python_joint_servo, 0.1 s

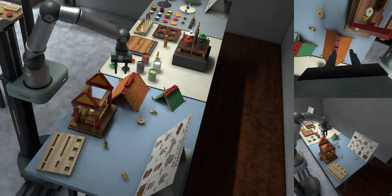R joints 22 23 45 101 -18 64 96, 513 111 1115, 0 0 -100, -92 -39 1, 42. Torso joints 577. Base. Camera 990 -1183 2149, -17 73 -66, 95 31 10
arm.servo_j([0.381, 0.403, 0.779, 1.757, -0.313, 1.116, 1.672])
arm.gripper.move(0.042)
torso.move(0.577)
base.move(0.000, 0.000, 0.000)

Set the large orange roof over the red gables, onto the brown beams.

arm.servo_j([0.270, 0.474, 0.741, 1.725, -0.356, 1.087, 1.915])
